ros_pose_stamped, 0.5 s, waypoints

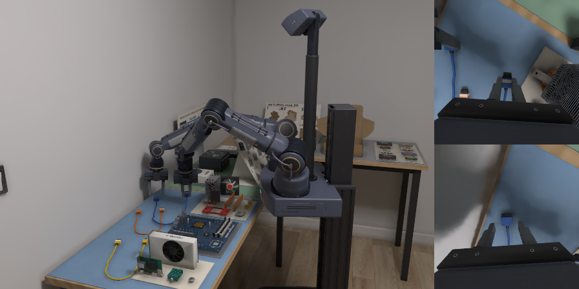R 680 -77 36, 6 2 -100, -97 -22 -7, 50. L 523 -29 55, 3 -22 -97, -99 -16 0, 20. Base. Camera 231 1618 748, 8 -96 -26, -100 -8 -2
right_pose: {position: {x: 0.6802, y: -0.0772, z: 0.0363}, orientation: {x: -0.782, y: 0.623, z: -0.020, w: 0.026}}
right_gripper: {position: 0.0499}
left_pose: {position: {x: 0.5227, y: -0.0294, z: 0.0546}, orientation: {x: 0.756, y: -0.645, z: 0.085, w: 0.074}}
left_gripper: {position: 0.0195}
base: {forward: 0.0000, left: 0.0000, turn_left: 0.000}

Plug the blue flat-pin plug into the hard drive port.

right_pose: {position: {x: 0.6811, y: -0.0784, z: 0.0101}, orientation: {x: -0.783, y: 0.622, z: -0.021, w: 0.027}}
right_gripper: {position: 0.0449}
left_pose: {position: {x: 0.5226, y: -0.0293, z: 0.0548}, orientation: {x: 0.756, y: -0.645, z: 0.085, w: 0.074}}
left_gripper: {position: 0.0002}
